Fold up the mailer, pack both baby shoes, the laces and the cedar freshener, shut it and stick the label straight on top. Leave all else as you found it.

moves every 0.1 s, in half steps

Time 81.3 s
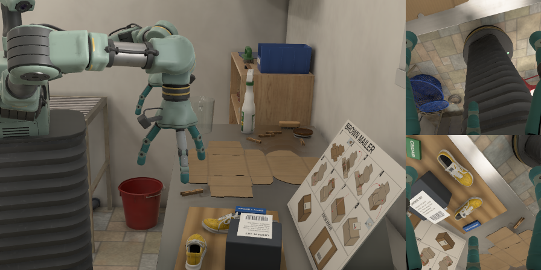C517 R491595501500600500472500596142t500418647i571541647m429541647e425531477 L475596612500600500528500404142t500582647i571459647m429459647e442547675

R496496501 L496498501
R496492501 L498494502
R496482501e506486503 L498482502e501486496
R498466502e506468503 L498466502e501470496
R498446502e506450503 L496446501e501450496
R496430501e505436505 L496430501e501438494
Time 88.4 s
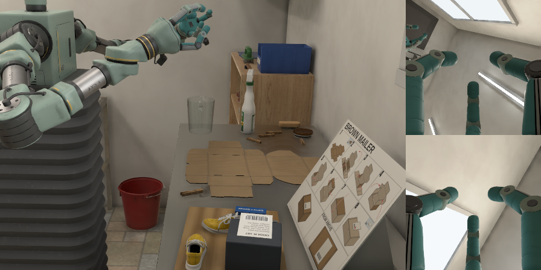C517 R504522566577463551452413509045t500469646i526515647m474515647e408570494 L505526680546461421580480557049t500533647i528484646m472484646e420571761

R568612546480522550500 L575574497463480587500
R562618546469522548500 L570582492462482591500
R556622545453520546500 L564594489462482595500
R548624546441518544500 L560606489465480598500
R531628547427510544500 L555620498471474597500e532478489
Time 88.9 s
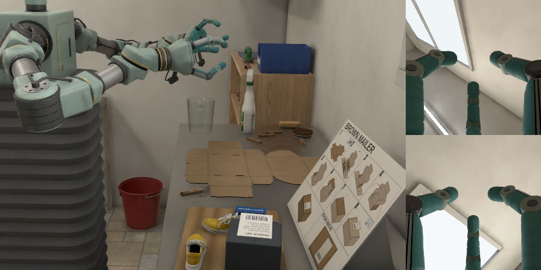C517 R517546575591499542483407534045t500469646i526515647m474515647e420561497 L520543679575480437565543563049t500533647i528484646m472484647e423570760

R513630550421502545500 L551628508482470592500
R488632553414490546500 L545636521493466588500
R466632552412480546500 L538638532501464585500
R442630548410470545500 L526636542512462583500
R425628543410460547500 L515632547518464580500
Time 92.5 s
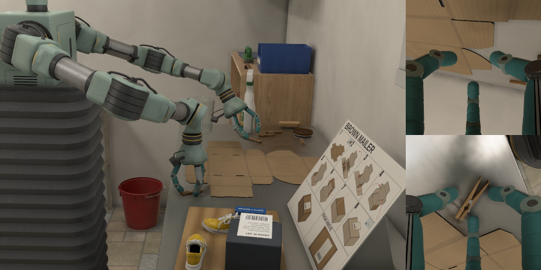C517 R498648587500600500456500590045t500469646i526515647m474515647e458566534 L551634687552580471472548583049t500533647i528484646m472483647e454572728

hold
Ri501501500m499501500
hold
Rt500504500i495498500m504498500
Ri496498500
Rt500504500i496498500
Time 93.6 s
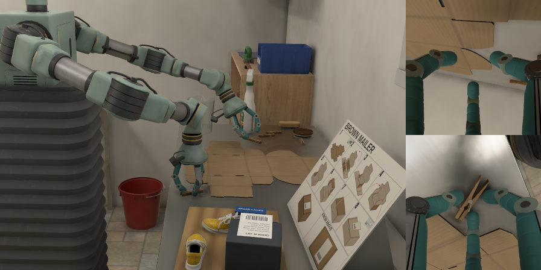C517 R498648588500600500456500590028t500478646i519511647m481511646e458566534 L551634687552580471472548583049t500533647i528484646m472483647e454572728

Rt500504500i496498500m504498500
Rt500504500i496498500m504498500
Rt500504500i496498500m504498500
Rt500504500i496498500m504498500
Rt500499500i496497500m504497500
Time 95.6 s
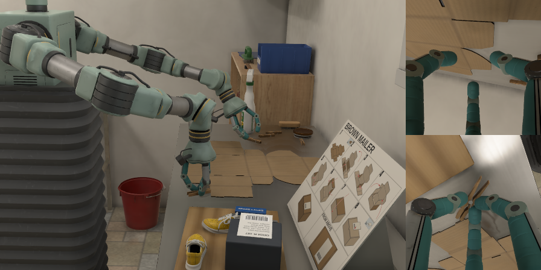C517 R504640569500600500456500590008t500483647i507507644m493507644e452561523 L551634687552580471472548583049t500533647i528484646m472483647e454572728

R525512403e488502484
R519520428e493510495
R511526453
R506526475
R499522490
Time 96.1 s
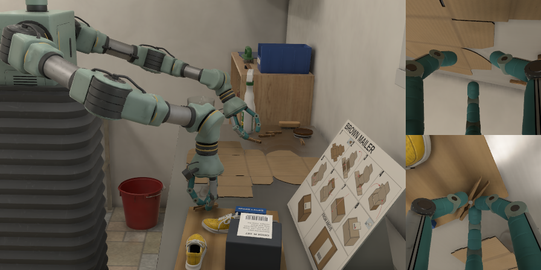C517 R509645553500600500456500590008t500483647i507507644m493507644e450562520 L551634687552580471472548583049t500533647i528484646m472483647e454572728

R498514498
hold
hold
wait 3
R496498501
hold
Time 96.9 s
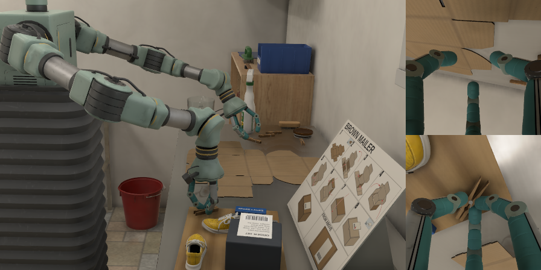C517 R509647552500600499456501590008t500483647i507507644m493507644e450564521 L551634687552580471472548583049t500533647i528484646m472483647e454572728

hold
R496498501
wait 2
Rt500507497i497496498m502496498
Rt500498499i507501501m493501501
Rt500488500i518508502m482508502
Rt500485500i521509502m479509502
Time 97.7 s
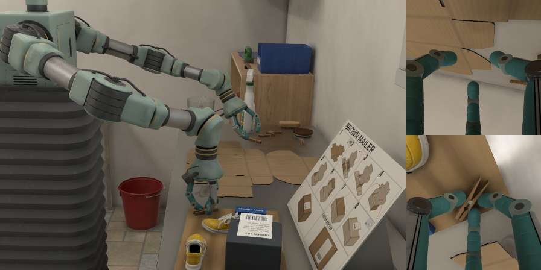C517 R509647552500600500456500590017t500480646i512508645m488508645e450564521 L551634687552580471472548583049t500533647i528484646m472483647e454572728

Rt500484501i518509502m482509502
Rt500488500m491505501
Rt500495500i507504501
Rt500501500m498501501
R496488501i505503500
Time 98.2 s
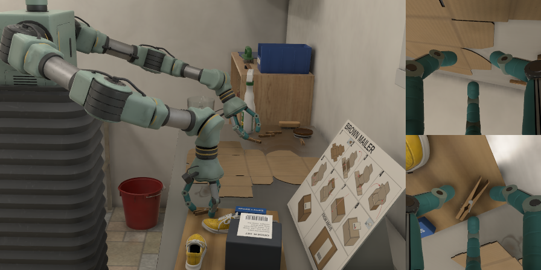C517 R509646552500600500456500590051t500465647i529517646m472516646e450564521 L551634687552580471472548583049t500533647i528484646m472483647e454572728

R496470501m498501500
R503446509t500501500i501501500m498501500
R515420522i498499500m499500500
R533412547503508494500i497498500m501500500
R557422579508524485500
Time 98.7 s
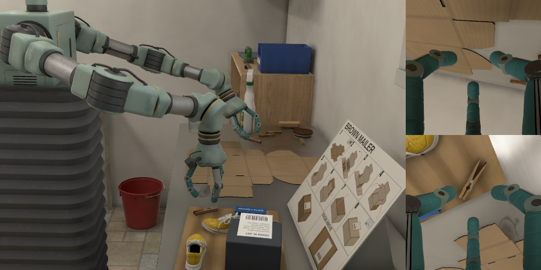C517 R512635556501600500457500590052t500466647i530517646m471517647e451559521 L551634687552580471472548583049t500533647i528484646m472483647e454572728

R574444604518542476500
R583468620527556468500
R585482622534566465500
R583492620540570463500
R583496620546570464500e521534550
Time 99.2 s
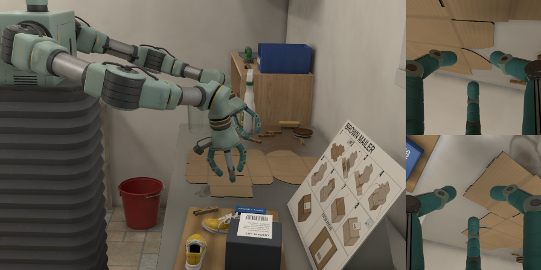C517 R529630579525596514494487599051t500467647i529517646m472517647e457559529 L551634687552580471472548583049t500533647i528484646m472483647e454572728

R583500620550570465500e522540556
R587504622551564467500
R589508624549556473500
R582516615539542480500
R567526595526526488500
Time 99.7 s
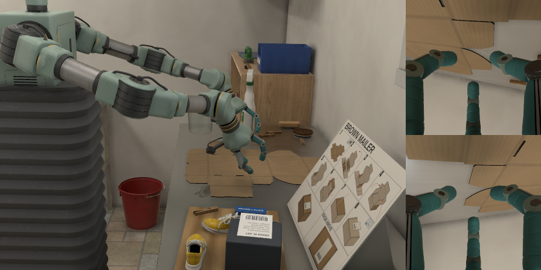C517 R547631603549583528526456586051t500467647i529517646m472517647e462567543 L551634687552580471472548583049t500533647i528484646m472483647e454572728

R545528565
R523520536
hold
hold
hold
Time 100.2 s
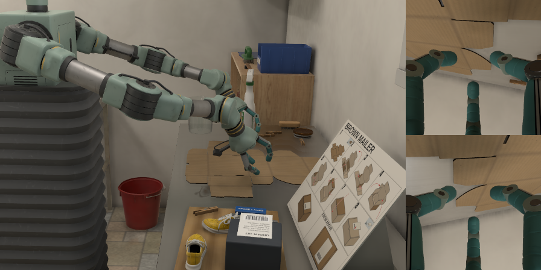C517 R551635610551581529528452583051t500467647i529517646m472517647e464571553 L551634687552580471472548583049t500533647i528484646m472483647e454572728

hold
hold
hold
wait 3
R496522497 L496524499
R496546497 L496552499
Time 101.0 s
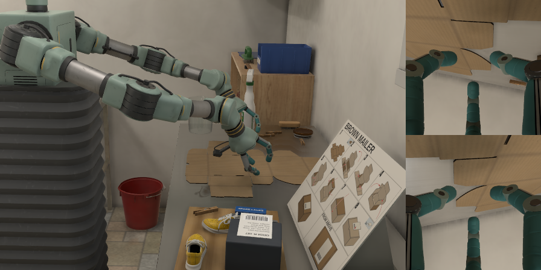C517 R551635610551581529528452583051t500467647i529517646m472517647e464571553 L551634687552580471472548583049t500533647i528484646m472483647e454572728

R494560499 L494566499
R492554501 L492558497
R486534502 L489536494
R481514505 L481518489500500500500
R472502500502496500500 L472504486
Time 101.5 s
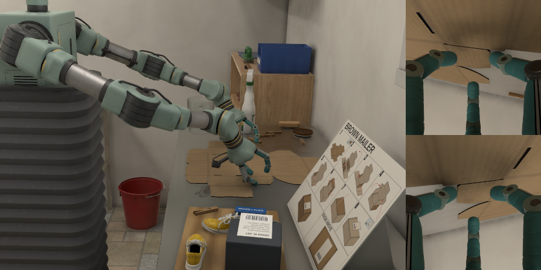C517 R550645610551581529528452583050t500468646i529517646m472517647e462577556 L550645686552580471472549583049t500531646i528484646m472483647e454578725

R463500492502492500500 L464500481502502502500
R456500483504490503500 L457500477501502504500t500502500e494494515
R447498478506486503500 L449500476501504506500t500503500
R435498474507482505500 L437498474503504507500
R424496468509478505500t500497501e471494425 L425498471503506509500t500504501
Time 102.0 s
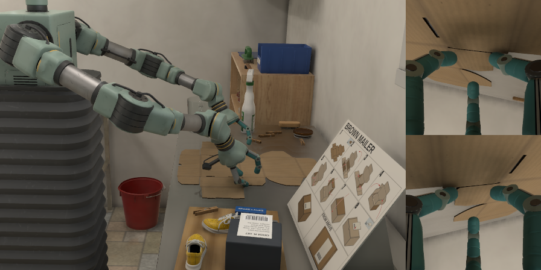C517 R542645608548580535523450584049t500469646i529517646m472517647e459577546 L542645683550582471472547584048t500531646i528484646m472483647e451577730

R412496467509474505500e463496420 L416498467503506509500
R407496462511472506500 L410500464502506510500
R403496461511472506500t500496501 L406500464502506510500t500503501
R403496461514472504500 L404500464502506510500
R405496462514472504500 L408500466502506510500t500503501
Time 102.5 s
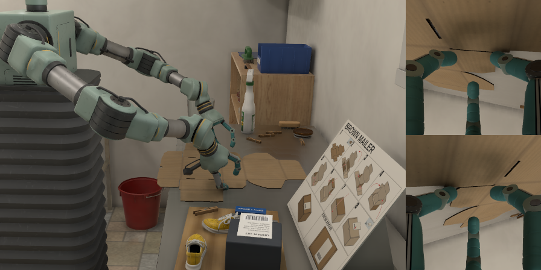C517 R523644600537579549508445583050t500468646i529517646m472517647e451577529 L524645675543585471473543586050t500533646i528484646m472483647e447576736

R410498464512474502500 L414502467501506510500
R420498468512478502500t500496501 L424502470501504508500
R429498473510480501500 L433502474501504508500
R441498477510484501500 L442502479501504506500
R452498483508486501500 L452502483
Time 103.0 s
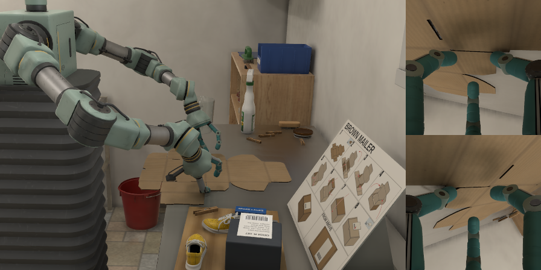C517 R510644595530576558498439580050t500467647i529517646m472517647e441577517 L512645670538587470473541587050t500533646i528484646m472483647e444576740

R468498487 L467502489499502504500
hold
Rt500496501
Lt500503501
hold
R498500502
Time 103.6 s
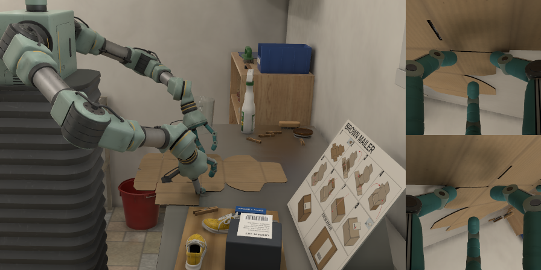C517 R506644593527574561495438578050t500467647i529517646m472517647e438577515 L508645669537588470473541587049t500533646i528484646m472483647e443577740

R500496500t500488500i506503500m494503500 L486490498500502500500t500493500i494504500m507504500
R506490499t500487500 L466470497500506498500t500489500i491505500m510506500
R511486496502498500500t500486500i505503500 L434460484501512496500t500488500i490505500m510506500
R518486490506496501500t500488501 L399466461501520492500t500502500i490505500m511506500
R520488487512494502500 L368482436501528490500t500500499i495503500m502501500
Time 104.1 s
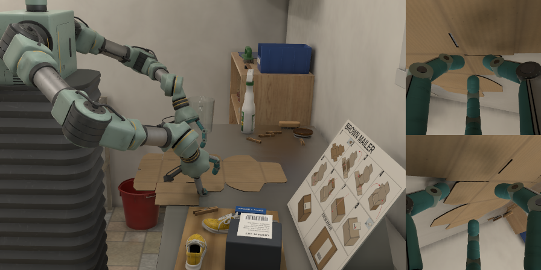C517 R508642593526574562495437577065t500457646i534520647m466520647e438577515 L501641667537588469479541589028t500523647i519489646m482489647e441575743

R524492485522490503500 L352492419502532488500t500488495i489507494m512507493
R526492486528486504500t500496501 L349494411502532486500t500496500i498502500m503502500
R528494488532484503500t500498501 L351492403502532486500t500492501i498501501
R528494488534484503500t500499501 L366502409502528488500t500500502m499500503
R528494490536484503500 L392520425501522492500t500497501i499500501m500500501
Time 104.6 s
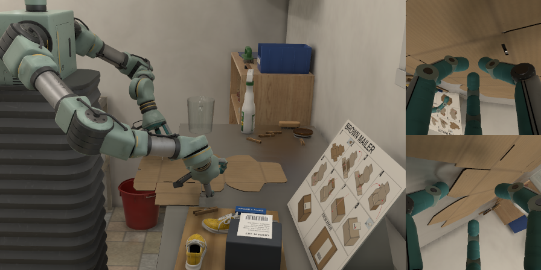C517 R513641590518562577490424564066t500456647i534520647m466520647e439583519 L470640648537585462503540592015t500516646i513492646m487493647e439584740

R528494488536484503500t500500501 L425536448t500492496i489506494m512507494
R528494488536484503500e546536586 L454544469t500479488i474515481m527515480
R522494491530486502500t500501500e546528584 L474544484t500497499i496503498m505503498
R512494498e533518564 L487540494t500492496i489506493m511506492
Rt500503499 L492532499t500506503i505496503m494496503
